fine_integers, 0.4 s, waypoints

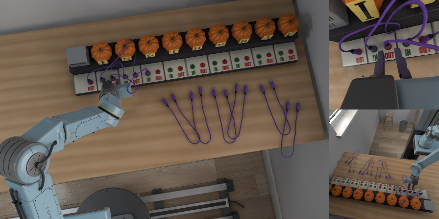R 637 -194 68, 70 0 -72, -1 -100 -1, 22. Base. Camera 330 -346 1200, 15 -3 -99, -17 -99 0
63707,-19409,6816,-29049,238,-11791,2158,0,0,0

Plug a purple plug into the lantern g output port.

60725,-17773,10393,-29047,224,-11775,2158,0,13,1
